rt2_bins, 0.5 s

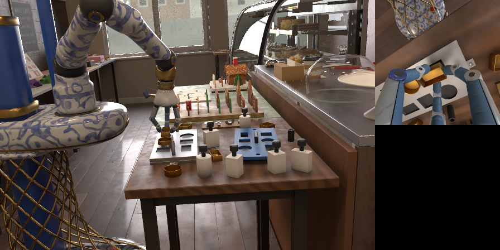R 375 17 53, -9 4 -99, 85 52 -6, 31, tips 0 -25 146, 18 10 145, -22 12 146. Base. Camera 535 -1208 411, -6 96 -27, 100 4 -7

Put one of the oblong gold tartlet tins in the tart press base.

0 131 128 122 129 126 128 225 128 128 128 128 128 128 128 128 128 128 128 128
